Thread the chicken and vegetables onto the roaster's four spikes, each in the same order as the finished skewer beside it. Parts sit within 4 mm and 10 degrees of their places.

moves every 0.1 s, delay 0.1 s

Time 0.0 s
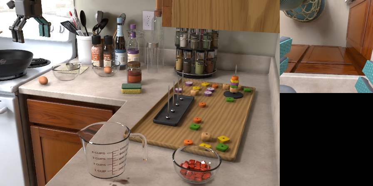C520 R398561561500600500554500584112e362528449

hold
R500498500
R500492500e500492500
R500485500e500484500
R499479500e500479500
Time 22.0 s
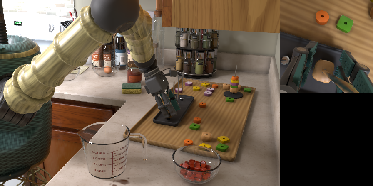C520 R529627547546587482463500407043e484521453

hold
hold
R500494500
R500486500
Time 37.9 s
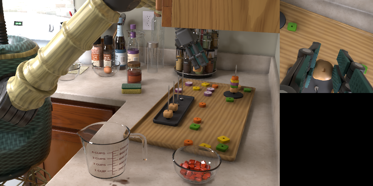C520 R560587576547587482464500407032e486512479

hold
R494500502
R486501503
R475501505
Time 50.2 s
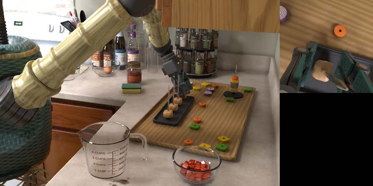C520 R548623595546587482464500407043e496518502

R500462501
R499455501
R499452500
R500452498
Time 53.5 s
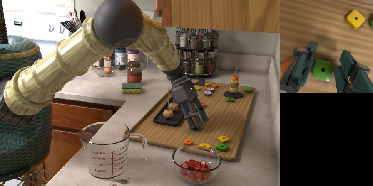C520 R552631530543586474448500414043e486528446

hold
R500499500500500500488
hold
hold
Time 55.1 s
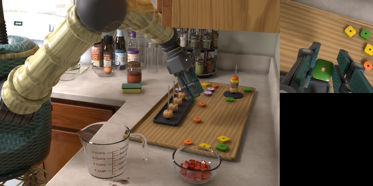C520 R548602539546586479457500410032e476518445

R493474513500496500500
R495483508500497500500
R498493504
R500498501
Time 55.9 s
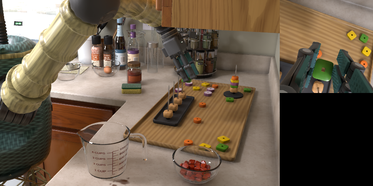C520 R545590545547587482464500407032e473514446

R475502504
R467504505
R469505505
R477507504
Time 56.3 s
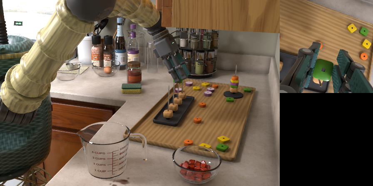C520 R535591546547586482464500407032e470512446

R488511502
R496514500
R500517500
R500522500
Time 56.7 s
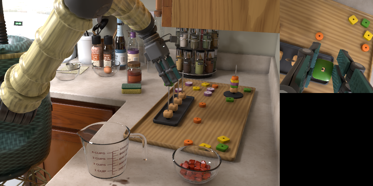C520 R529595547547586482464500407032e470512447

R500530501e514509505
R500537501
R500540500
R500537500
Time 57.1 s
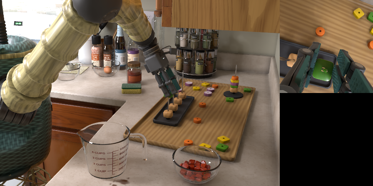C520 R529608547547586482464500407033e475515449

R499526500
R499516500
R499507500
R500502501500500500511
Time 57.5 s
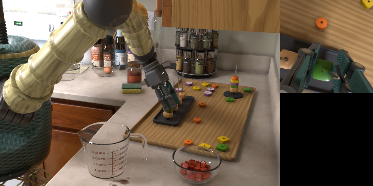C520 R529620547547586482464500407032e480517452

hold
hold
hold
hold
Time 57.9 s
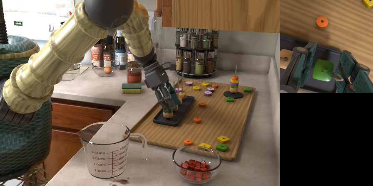C520 R529621547547586482464500407044e480517452

hold
R499494500
R499486500
R500472500
R500461500
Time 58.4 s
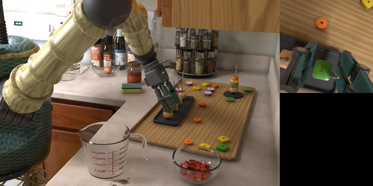C520 R529618547547586482464500407044e479517451

R500454499500499500500e483493487
R503451497500498500500e483496484
R509459490500493500500e489509473
R514470484500488500500e499529461
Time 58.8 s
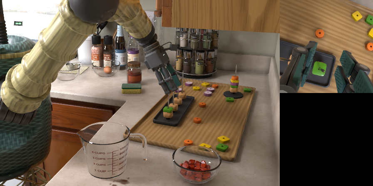C520 R529599546547587483465500406044e472514445

R518484477500485500500e502538456
R521494475499482500500e504546455
R521500475499481500500e506552456
R520505475500482500500e501549460
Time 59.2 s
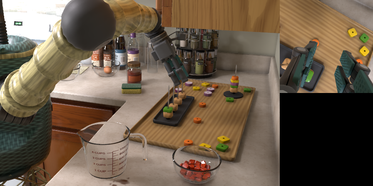C520 R536590537549587493487500401044e471529427

R520510475500482500500e495543464
R520513475500482500500
R520517475500482499500
R520520475500482499500
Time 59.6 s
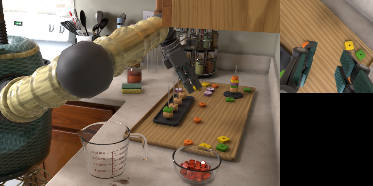C520 R545594526549587507514500401044e470549412

R519521475500482500500
R519522476500482500500
R519522475500482500500
R519522475500482500500
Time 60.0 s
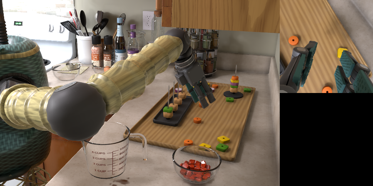C520 R554603515546587520540500409044e466566401

R519522475500482500500
R519522475500482500500
R518521476500482499500
R517520477500483499500
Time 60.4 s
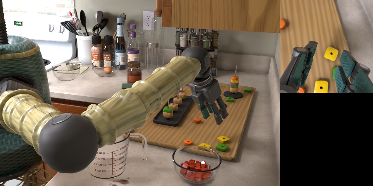C520 R562613504538587532564501423044e463580395

R513515482500488500500
R508509489499492500500
R503504496
hold
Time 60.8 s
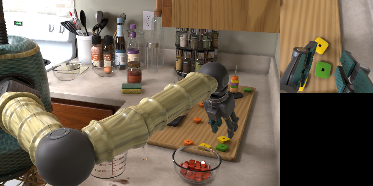C520 R568620495531587539577500437044e462585393

hold
hold
hold
R500505499
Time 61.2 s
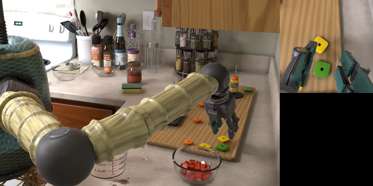C520 R568620495531587539578500437044e462585393

R500511500
R500518500
R500523500
R500520500
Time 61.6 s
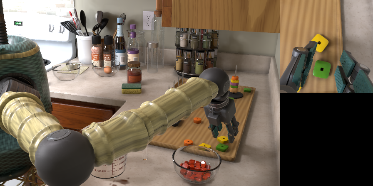C520 R569625495531587539578500437044e461586393

R499514500
R499506501
hold
hold
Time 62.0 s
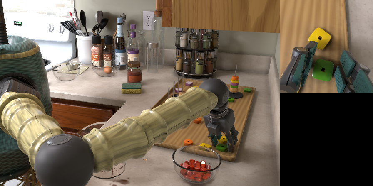C520 R569632495531587539578500437044e461588392

R500499501500500500487
hold
hold
hold
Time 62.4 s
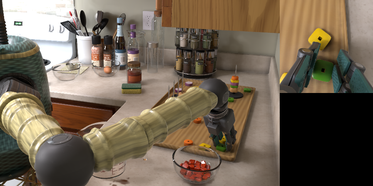C520 R569632495531587539578500437033e461588392

R499499500
R499493500
R500486501
R500478501500504500500
R500473502500509500500
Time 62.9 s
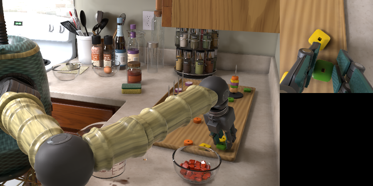C520 R569629495531587539578500437032e461588392

R499471504500515500500
R498473507500518500500
R497475512499519500500
R496477518499519499500
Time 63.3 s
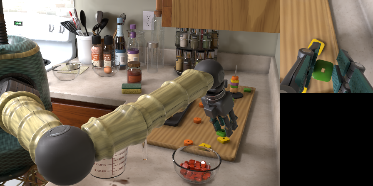C520 R568617496538587532564500423032e462583393

R493480527500519499500
R490483535500519500500
R489485541500519500500
R488486546500519500500e522454534
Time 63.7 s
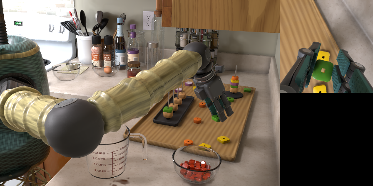C520 R566609507546587520539500408032e467569400

R487487547500519500500
R486487547500519500500
R486484547500519500500
R486483547500519500500
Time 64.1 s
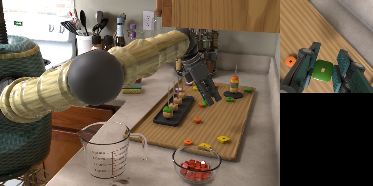C520 R561603527550587505511500401032e477548417

R487482547501519500500
R487481546501519500500
R487481544500518500500
R488483540500516500500
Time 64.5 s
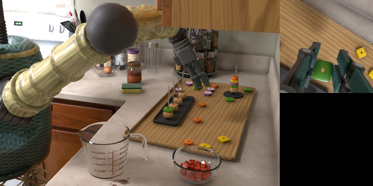C520 R555596547549587492483500402032e483528441

R491488530500512500500e505481539
R495493518500508500500e504491524
R498497507
R499498502
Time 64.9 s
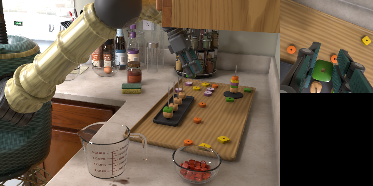C520 R551590560546587482464500407032e486519459

hold
hold
R494500501
R486501502
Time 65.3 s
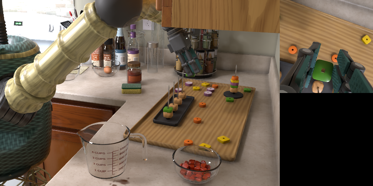C520 R551590561546587482464500407032e486519459

R475502504
R468503505
R470505504
R478508503
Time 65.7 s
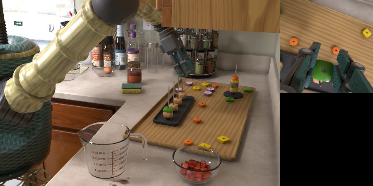C520 R541591562547587482464500407032e483516459

R489511501
R497514501
R500517500
R500522500
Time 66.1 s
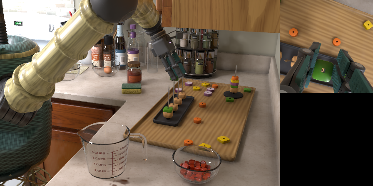C520 R536595563547587482464500407032e483516460

R500530500
R500538500e514512506
R500540500e515513507
R499536500e514512507
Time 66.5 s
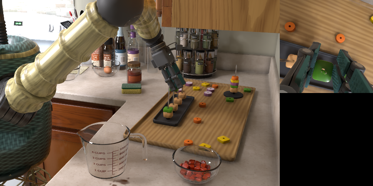C520 R536608563547587482464500407032e487519462

R499525501500500500497
R499516500
R500507500
R500502500500500500511
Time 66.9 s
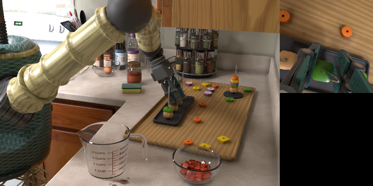C520 R536620563546587481464499407032e492523464

hold
hold
hold
hold
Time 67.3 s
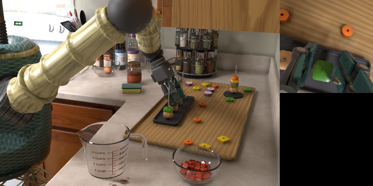C520 R536621563546587481464499407043e492523465

hold
R500494501
R500486501
R499472500
R499461500
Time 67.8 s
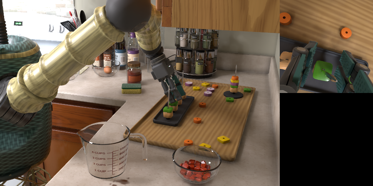C520 R536617563546587481464500407043e491522464

R501455500500499500500
R505457499500497500500
R513468496500492500500
R521482493500487500500e499512477
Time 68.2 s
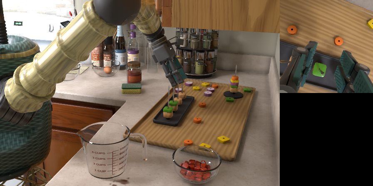C520 R537598563547587483467500406043e485517460

R526497491500484500500e504520475
R528507491500483500500e506523475
R529510491500482499500
R528511491500481499500
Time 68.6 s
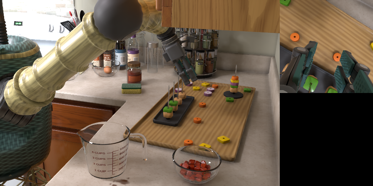C520 R548598559549587495491500400043e486525450

R528512491500481500500
R528511493501482500500
R528510496501482500500
R527510498500481499500
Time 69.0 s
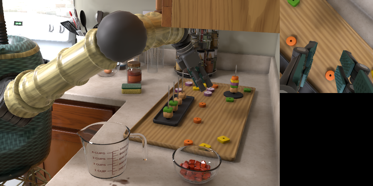C520 R561603555549587509518500402043e488535440

R527509502500481499500
R527508505500482500500
R527508510500482500500
R527507514501482500500
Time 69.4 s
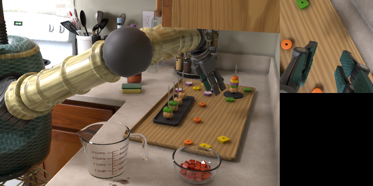C520 R573606556544587522545500411043e491543437

R527505518501481500500
R527505521500481499500
R527504524500482499500
R527504527500482500500
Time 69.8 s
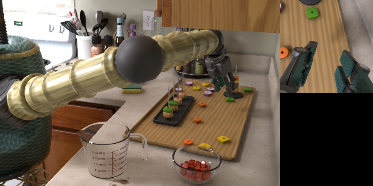C520 R585609563537587533568500426043e498549442

R526503527500482500500
R526504527501481500500
R525504528501481499500
R523506530501482499500
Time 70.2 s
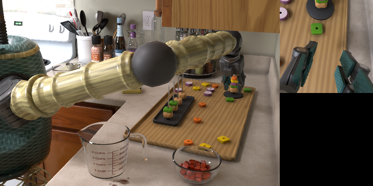C520 R598611576524587543587500451043e510557457

R518510538500483499500
R512514543500484500500
R502516544500488500500
R493516539500494499500
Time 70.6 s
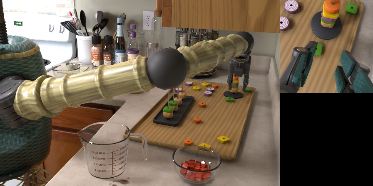C520 R604616591514587547596501471043e517563471

R490511527500498499500
R492507516
R496504507
hold
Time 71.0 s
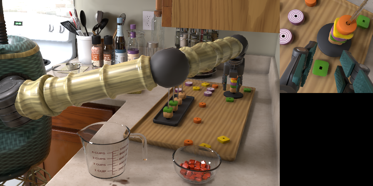C520 R601620602513587548597500474043e519565480

R499499500
hold
R499500500
R499505500500499500500
